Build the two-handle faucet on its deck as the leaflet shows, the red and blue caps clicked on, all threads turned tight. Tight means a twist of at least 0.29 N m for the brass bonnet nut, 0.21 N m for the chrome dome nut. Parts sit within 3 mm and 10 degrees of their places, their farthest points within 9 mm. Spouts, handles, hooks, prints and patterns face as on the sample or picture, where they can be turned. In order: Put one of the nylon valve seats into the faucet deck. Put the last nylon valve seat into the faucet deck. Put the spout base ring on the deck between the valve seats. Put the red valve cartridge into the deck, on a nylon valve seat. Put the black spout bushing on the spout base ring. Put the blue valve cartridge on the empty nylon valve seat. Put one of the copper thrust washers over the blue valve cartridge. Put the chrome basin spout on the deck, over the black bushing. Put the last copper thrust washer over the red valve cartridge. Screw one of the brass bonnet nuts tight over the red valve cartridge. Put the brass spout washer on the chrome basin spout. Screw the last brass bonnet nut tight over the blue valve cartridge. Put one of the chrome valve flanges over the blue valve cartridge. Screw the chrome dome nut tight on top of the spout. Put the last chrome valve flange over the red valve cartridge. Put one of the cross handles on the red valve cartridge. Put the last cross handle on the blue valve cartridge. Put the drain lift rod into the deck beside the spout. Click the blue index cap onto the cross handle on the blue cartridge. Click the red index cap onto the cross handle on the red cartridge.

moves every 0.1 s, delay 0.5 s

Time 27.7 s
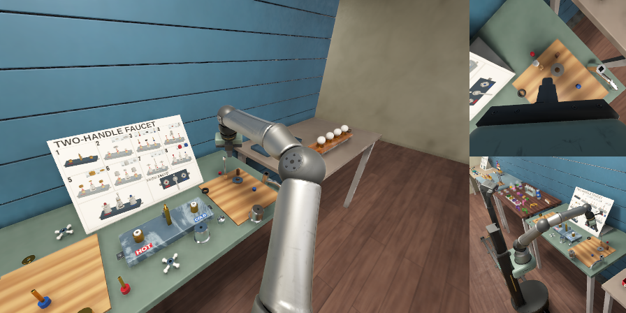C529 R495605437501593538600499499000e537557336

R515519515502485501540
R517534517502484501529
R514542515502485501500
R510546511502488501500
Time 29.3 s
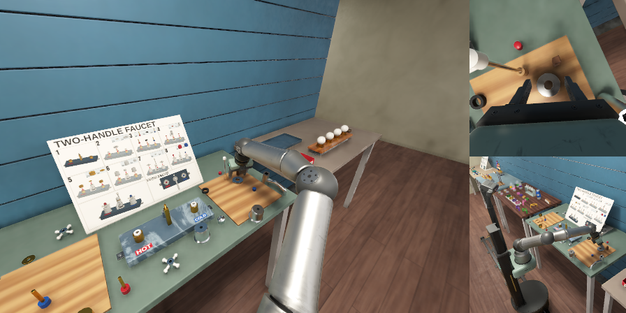C529 R504640447486591540595500533068e553575343

R499512500
R500510500
R500507500
hold
hold
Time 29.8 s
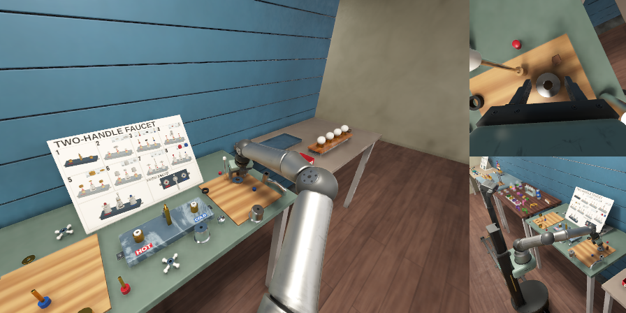C529 R504643447487591540595500533068e553576344

R500500500500500500460
R500500500500500500460
R500500500500500500460
R500500500500500500490
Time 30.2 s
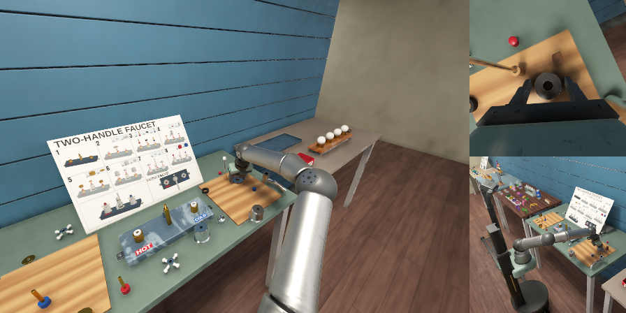C529 R504646447486591540595500533068e553577344

R500500500500500500490
R500500500500500500490
hold
hold
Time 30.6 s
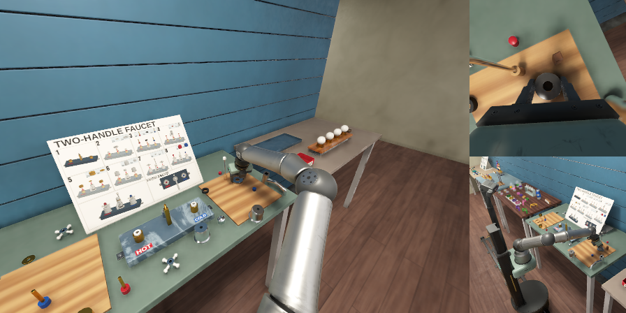C529 R504646447487591540595500533052e553577344

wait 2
R500492500
R499482498
R493470491500499500500
R485464483500498500500
R475470473499496500500
R468481464499495500500
R465487461500495500500
R465487460500495500500
